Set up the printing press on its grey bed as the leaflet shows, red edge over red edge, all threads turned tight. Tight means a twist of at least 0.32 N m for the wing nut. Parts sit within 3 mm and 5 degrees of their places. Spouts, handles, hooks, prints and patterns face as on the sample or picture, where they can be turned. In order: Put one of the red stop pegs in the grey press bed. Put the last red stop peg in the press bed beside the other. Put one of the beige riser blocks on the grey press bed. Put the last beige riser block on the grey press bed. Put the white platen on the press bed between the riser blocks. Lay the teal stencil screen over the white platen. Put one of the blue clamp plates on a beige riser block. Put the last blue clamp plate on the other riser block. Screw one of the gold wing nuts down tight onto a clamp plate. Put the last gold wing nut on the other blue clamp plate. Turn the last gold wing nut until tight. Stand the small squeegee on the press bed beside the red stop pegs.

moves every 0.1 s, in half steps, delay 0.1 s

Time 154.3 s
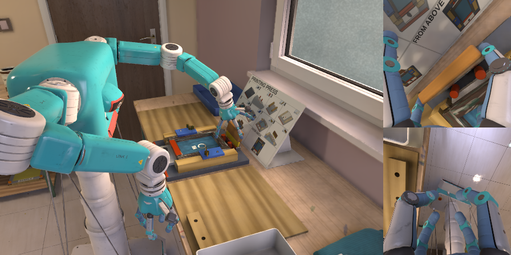C529 R472647383499600500403499524040t500473623i527500623m500527623r473500623e427553343 L542653523532594511525503403118t500567623i588500615m500436623r412500615e474584566

L478498494
L485502495
L492506497
L495510498
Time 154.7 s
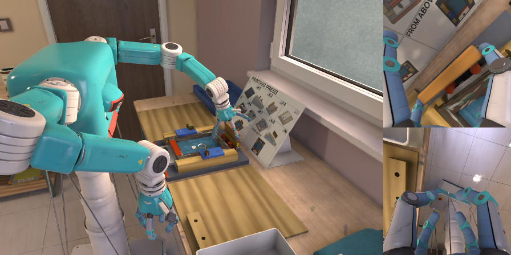C529 R472647383499600500403499524040t500473623i527500623m500527623r473500623e427553343 L538654522533594511525503403118t500567623i588500615m500436623r412500615e474584568

L497508499
L498504501
hold
hold
Lt500498501m500503501
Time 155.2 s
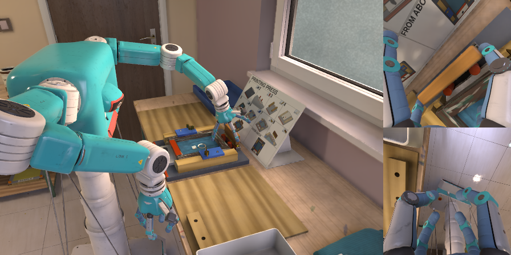C529 R472647383499600500403499524040t500473623i527500623m500527623r473500623e427553343 L538656521532594511525503403119t500567623i588500615m500435623r412500615e474585567

L498496501t500499500m500499500
L498494501t500501500m500498500
L500492500t500503500m500497500
L500488500t500504500m500496500
L498480501t500505500i502500499m500494500r498500498
L495456504i505500496r495500496
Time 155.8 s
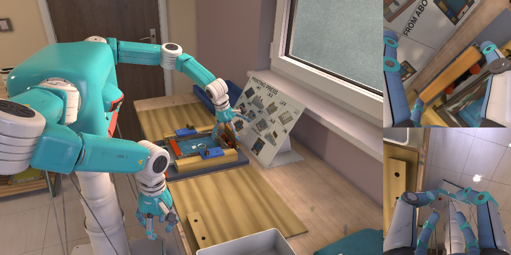C529 R472647383499600500403499524040t500473623i527500623m500527623r473500623e427553343 L538654522532594511525503403126t500571623i588500614m500431623r412500615e474584568

L489432511498500505500i506500496r494500495
L473416534494500513500i505500496r495500496
L456414556493500520500t500499500i504500497r496500497
L439416578493500524500
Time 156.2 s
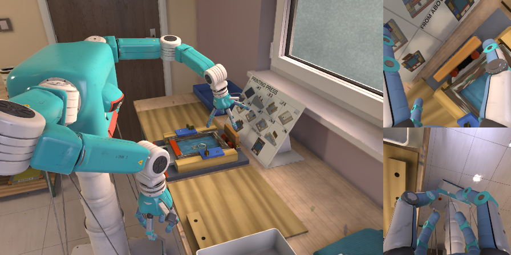C529 R472647383499600500403499524040t500473623i527500623m500527623r473500623e427553343 L534640527526596509525502403126t500573623i594500610m500427623r406500610e473577574

L430432588493500526500r498500499
L434458582491500527500
L445486567493500524500
L464506544495500519500
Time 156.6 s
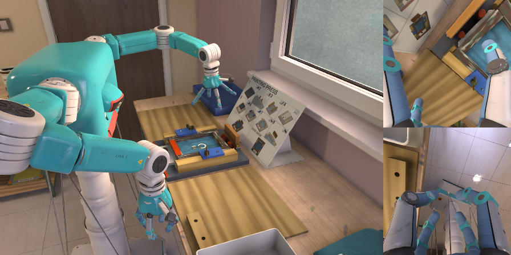C529 R472647383499600500403499524040t500473623i527500623m500527623r473500623e427553343 L519629544508600502525500403126t500572623i596500608m500427623r404500609e466569593

L483516522498500512500
L494510507r499500499
L496502501
hold
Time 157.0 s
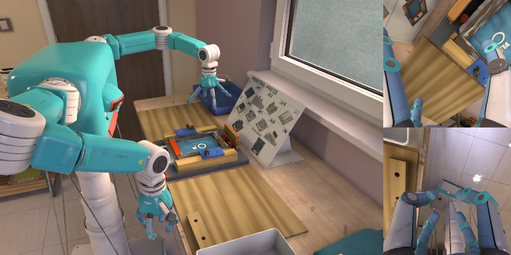C529 R472647383499600500403499524040t500473623i527500623m500527623r473500623e427553343 L516631548501600501525501403126t500572623i596500608m500427623r405500609e463570598

hold
hold
hold
hold
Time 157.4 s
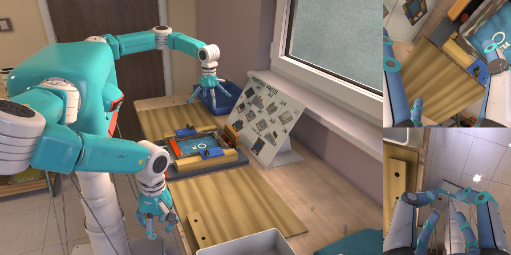C529 R472647383499600500403499524040t500473623i527500623m500527623r473500623e427553343 L516631548501600501525501403126t500572623i596500608m500427623r405500610e463570598

hold
hold
hold
hold
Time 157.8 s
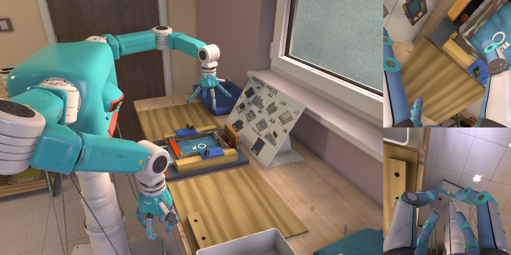C529 R472647383499600500403499524040t500473623i527500623m500527623r473500623e427553343 L516631548501600501525501403126t500572623i596500608m500427623r405500610e463570598

done
